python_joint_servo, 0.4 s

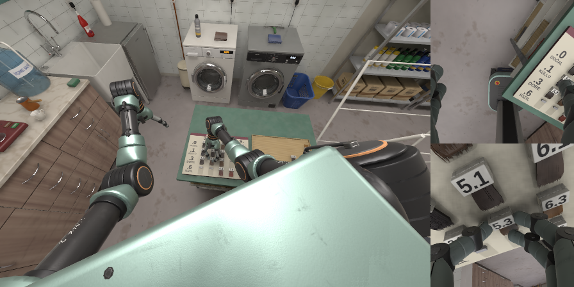R joints 24 -3 52 11 -98 143, 443 -151 38, -37 24 -90, -75 -64 14, 20, tips 0 -20 145, 12 20 147, -12 14 146. L joints 44 -17 61 -13 -105 99, 615 92 252, 0 0 -100, 0 -100 0, 126, tips 0 75 145, 12 -74 147, -12 -74 147. Torso joints 945. Base. Head -24 60. Camera 116 -28 829, 45 -20 -87, -41 -91 0
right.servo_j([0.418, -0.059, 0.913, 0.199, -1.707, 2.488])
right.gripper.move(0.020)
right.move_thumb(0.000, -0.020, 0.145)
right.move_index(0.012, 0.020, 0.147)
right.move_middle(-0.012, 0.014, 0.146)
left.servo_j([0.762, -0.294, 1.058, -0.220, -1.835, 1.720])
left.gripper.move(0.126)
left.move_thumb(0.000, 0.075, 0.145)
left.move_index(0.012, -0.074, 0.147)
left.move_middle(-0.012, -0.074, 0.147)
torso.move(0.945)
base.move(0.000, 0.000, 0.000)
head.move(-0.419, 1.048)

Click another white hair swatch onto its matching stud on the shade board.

right.servo_j([0.418, -0.060, 0.917, 0.197, -1.708, 2.489])
right.gripper.move(0.022)
right.move_thumb(0.000, -0.021, 0.146)
right.move_index(0.012, 0.022, 0.147)
right.move_middle(-0.012, 0.016, 0.146)
left.servo_j([0.764, -0.294, 1.055, -0.219, -1.834, 1.721])
